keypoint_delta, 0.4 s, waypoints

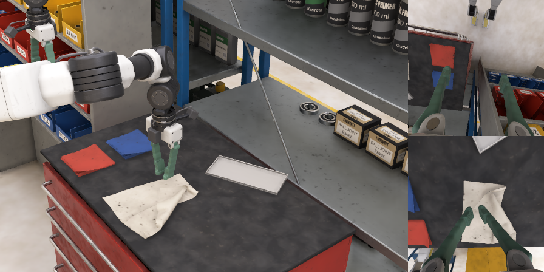R -88 985 1392, 0 100 0, 71 0 -70, 15. L -452 816 1645, 0 100 0, -60 0 80, 124. Camera 1043, 1 53 85, 100 -2 0

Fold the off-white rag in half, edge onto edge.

R508539478499500499501500501 L500499500
